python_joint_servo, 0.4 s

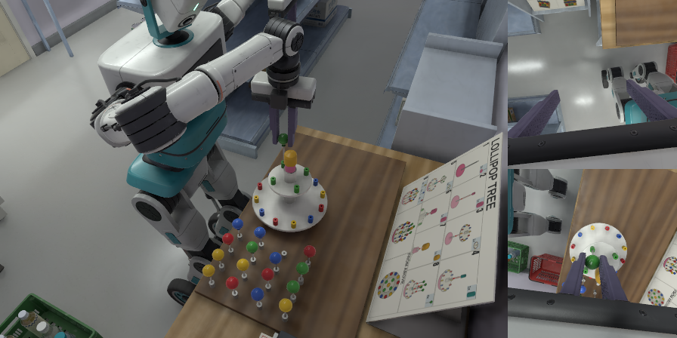R joints 126 27 -101 102 -57 90 -23, 390 -85 238, 0 1 -100, 100 8 0, 26. L joints 138 76 -93 131 129 -113 64, 250 299 259, 0 0 -100, 0 -100 0, 128. Torso joints 355. Base. Camera 612 -690 823, -31 61 -73, 92 40 -6
right.servo_j([2.203, 0.478, -1.754, 1.788, -1.002, 1.569, -0.394])
right.gripper.move(0.026)
left.servo_j([2.402, 1.320, -1.627, 2.294, 2.258, -1.966, 1.112])
left.gripper.move(0.128)
torso.move(0.355)
base.move(0.000, 0.000, 0.000)

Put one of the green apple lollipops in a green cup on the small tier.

right.servo_j([2.199, 0.481, -1.756, 1.793, -1.007, 1.566, -0.395])
right.gripper.move(0.020)
